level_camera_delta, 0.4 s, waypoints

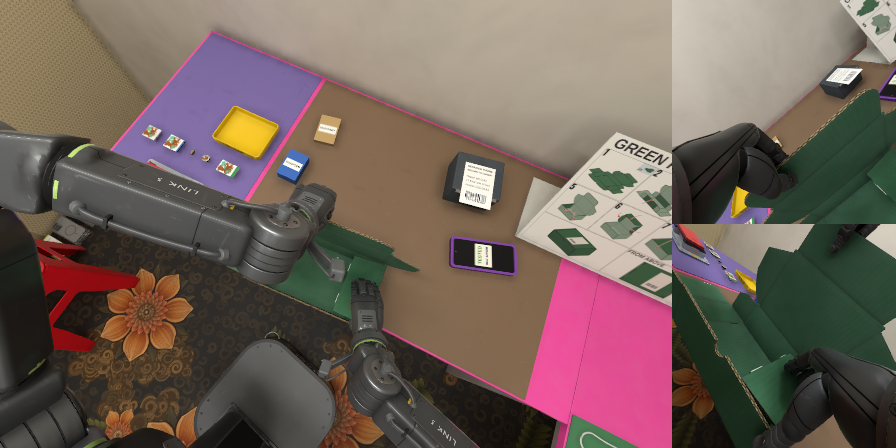R 60 684 39, 0 98 18, 2 -18 98, 81, tips 13 -7 103, 18 89 104, 4 90 105, -10 90 102, -24 88 86. L -12 503 175, 1 100 3, -39 3 -92, 0, tips 13 -31 104, 19 -41 105, 4 -42 104, -11 -42 102, -23 -41 92. Base. Camera 1556, 2 95 32, 100 -2 0

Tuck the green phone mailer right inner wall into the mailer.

R500501500500500500499t500501501i500500500m500498500r500500500l500499500 L501502500500500500500t502485494i499507497m500503499r501501500l500501500 B500500500
